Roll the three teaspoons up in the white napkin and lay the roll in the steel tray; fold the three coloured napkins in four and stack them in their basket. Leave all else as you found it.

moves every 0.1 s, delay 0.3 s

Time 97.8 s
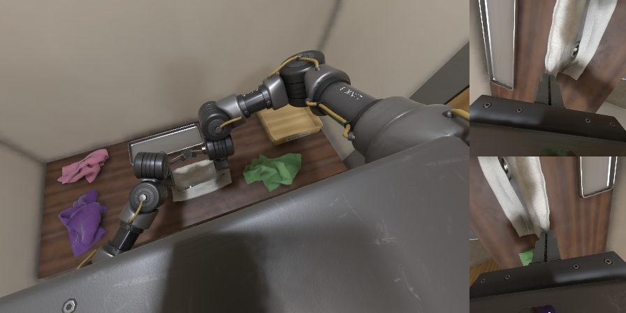C562 R487679337490595530470468590002e542590347 L444679322489595530531532411002e420643236

R508504478505500501500e473497492 L508504478505500501500
R507506479505500501500e471500489 L508506479505500501500
R506506483504500501500e475501489 L506505483504500501500
R505505487503500501500e480502491 L504505487502500501500
R503502494e490501495 L503503494
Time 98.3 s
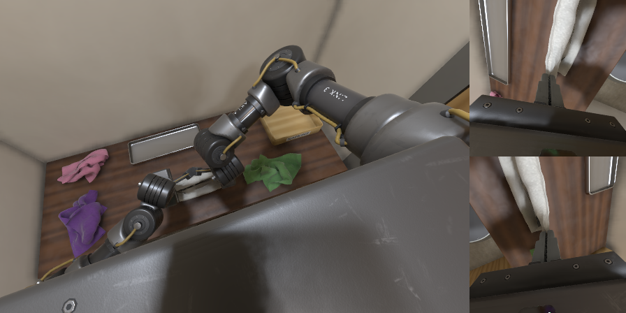C562 R491680325487592538470460587002e530588344 L448680311486591539530541414002e402638234

R501501498e496500498 L502501498
hold
hold
L500500501501500500500
hold
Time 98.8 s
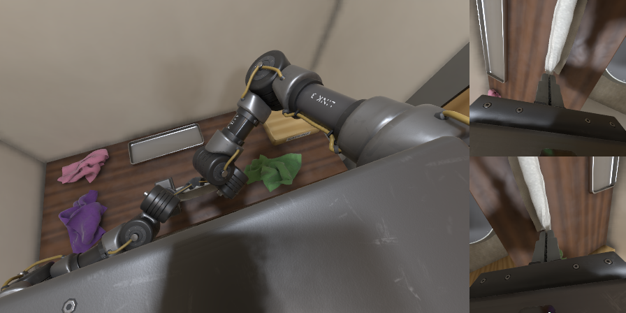C562 R492681322486590541471457586002e525588342 L449681307486590541530543415002e397635237

hold
L500500499
hold
hold
hold
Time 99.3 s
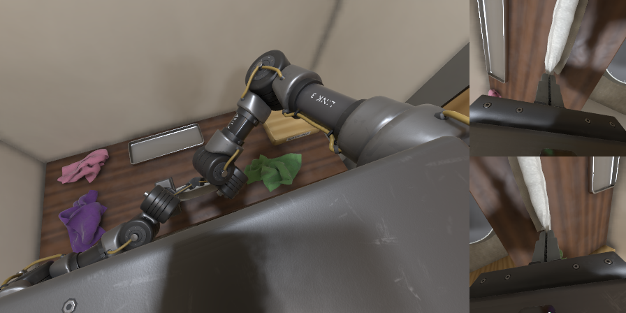C562 R493681322486590541471457586002e525588342 L449681307486590541530544415002e397635237

R501502496 L501502497
R503505492e491501495 L503504493499500500500
R504508487e485500493 L504508488
R504510485499500500500e488504492 L505510485498501500500
R505513484e494511492 L504513484498501499500
R506515485499500499500 L505514485
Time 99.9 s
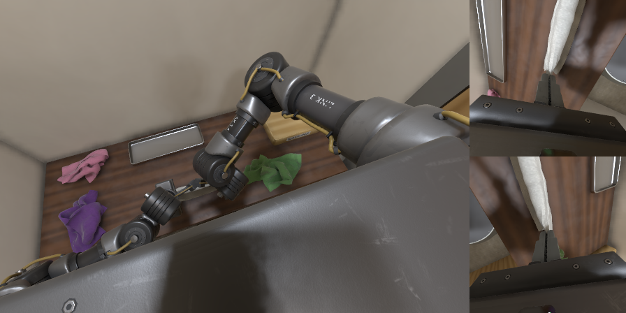C563 R493682320486590541471457586002e522588340 L450682305486590541530543415002e396634237

R505516486498499499500 L505515486498500499500
R505517487497499499500e511517496 L505516488497500499500
R504518489496500499500e514517498 L505519488496500499500
R504519490496500499500e513515498 L504519490497500499500
R503520492496500499500e516515499 L503520492496500499500
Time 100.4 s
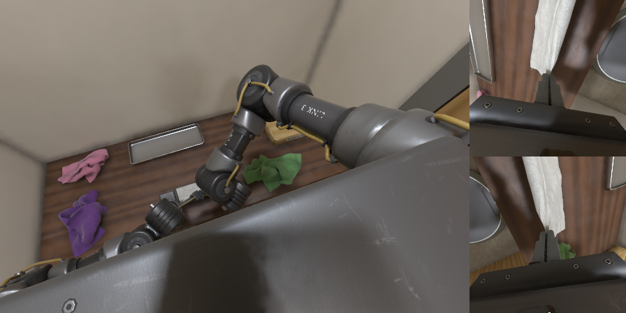C562 R496690312487592538470460586002e522595336 L452690298487592538530540413002e397636232

R502519495496500499500e522517499 L502520494496500499500
R502520496496500499500e525519498 L502521495497500499500
R501520497497500499500e524519497 L501520497497500499500
R500517498497500500500e519514496 L501517499497500499500
R500512499498500500500e513509498 L500512499
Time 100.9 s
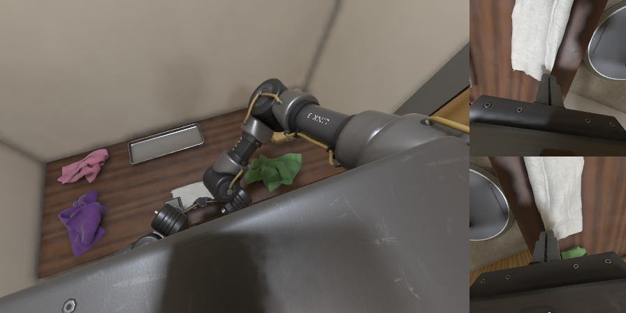C562 R497700308490594532469467589002e531604335 L454700293489594531530533411002e406641222

R501507500 L500506499
hold
L499500500
hold
R500499499
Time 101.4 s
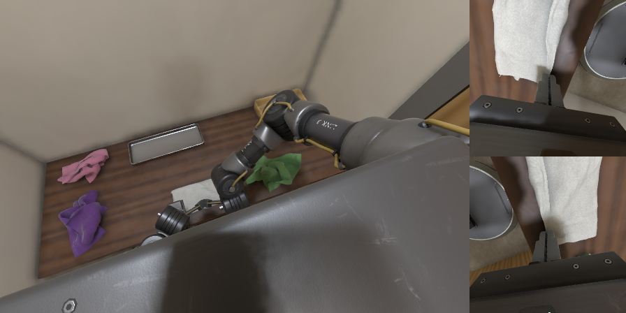C562 R497707308490595528469470590002e536609334 L454706292490595528531530410002e411643218

hold
hold
hold
R500500500500500500522 L500500500499500500522
hold
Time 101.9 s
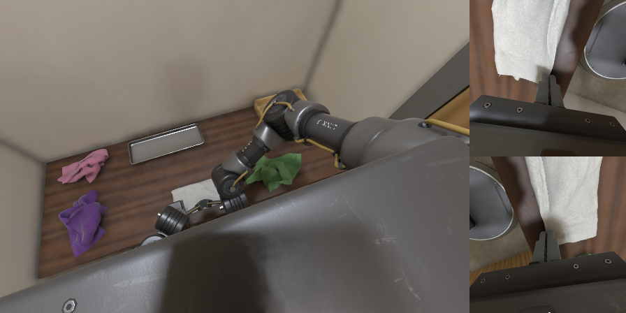C562 R497706307490595528469470590002e536609334 L454706293490595528531530410002e411643218

hold
hold
hold
hold
hold
hold
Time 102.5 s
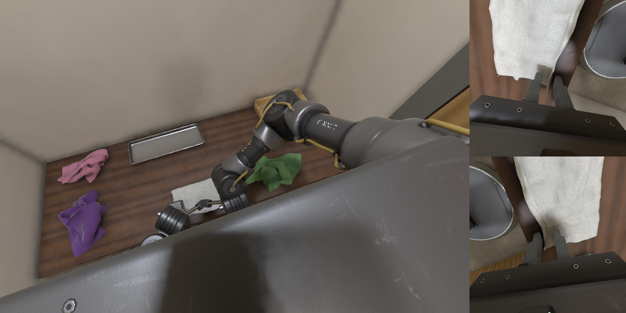C562 R497706307490595528469470590024e536609334 L454706293490596527531529409024e412643218

hold
R500501501497500499500 L500500502498500499500
R500502502494500498500 L500501502495500498500
R500503502491500497500 L501503502492500496500
R500504501489500496500 L500503501490500496500
R500503500488500496500 L500503499488499496500
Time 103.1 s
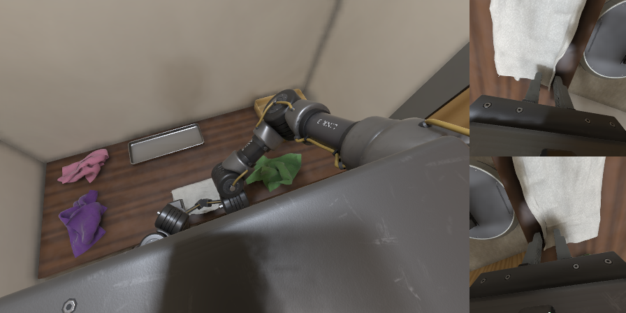C562 R498707308492597525468474591024e537608335 L454707293491597524531526408024e416644216

R501502497487500496500 L501503497488500496500
R502501493489500496500 L503503493490500496500
R504501490492500497500 L504502488492500497500
R504501487495500498500 L504500486495500499500
R505500486497500499500 L504499486497500500500
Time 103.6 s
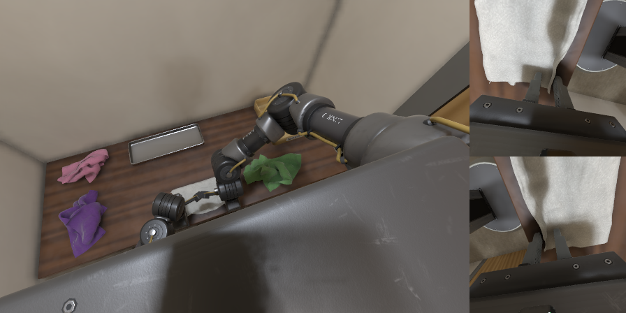C563 R498708307498600505467495594024e539605337 L454708292499600506532506406024e436647213

R504498486 L504498488
R504496489 L503496490
R503492493e497496502 L502492493
R501489497 L502489496
R500489500 L501489499
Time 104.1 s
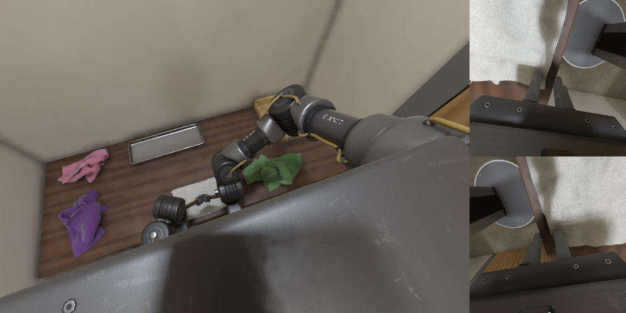C562 R500708300500600500467500594024e540607337 L456708286500600500532500405024e437647210

R500492500 L500492500
hold
R500498500 L500498500
hold
hold
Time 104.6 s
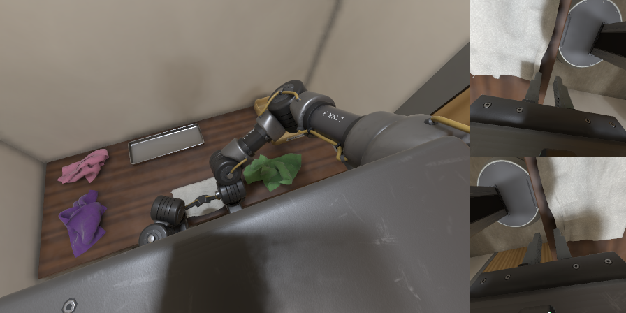C562 R500703299500600500467500595024e539604338 L457703285500600500533500405024e437647209

hold
R499496506500500500540 L498496505500500500540
R497491513500500500540 L495491512500500500540
R494487522500500500540 L492487522500500500540
R491486527500500500540 L491486528500500500540
R489489533500500500532 L489489532500500500528
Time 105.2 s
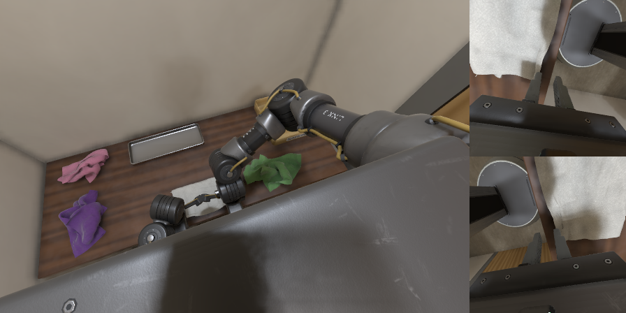C562 R500701302500600500467500595029e539602340 L456701287500600500533500405033e437647211

R488494534 L488494534
R488499534e498488506 L488499535
R488501534e496489505 L489501534
R491503528 L490502528
R493503520 L493503520
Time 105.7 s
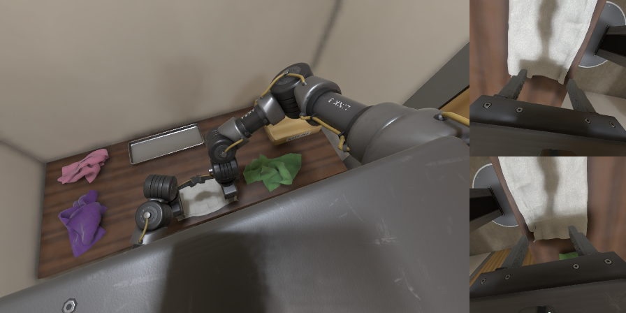C562 R494697318500600500467500595075e539595344 L450697303500600500533500405076e440647226

R496501510 L496502510
R499500503 L499500503500500500500
hold
hold
R500500500
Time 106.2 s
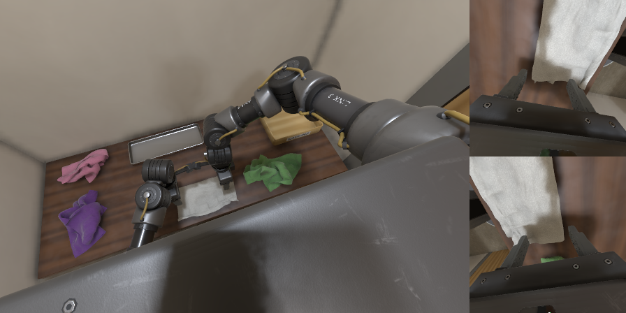C562 R491698327500600500467500594075e538593344 L447698311500600500533500405076e441646234

R500501501 L500502500
R499504501 L501504501
R499507501 L502507502
R499510501 L502509503
R499512502 L502512502
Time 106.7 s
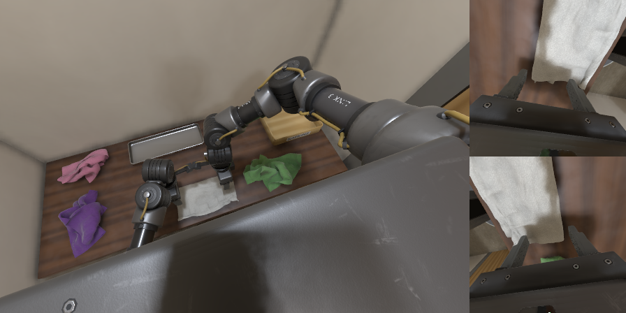C562 R491699327500600500467500594075e538594344 L447699312500600500533500405076e441646234

R500513501500501501500 L501513502
R500513501 L501513501
R500513500 L500513501
R500512500 L500512500
R500509499 L499509500
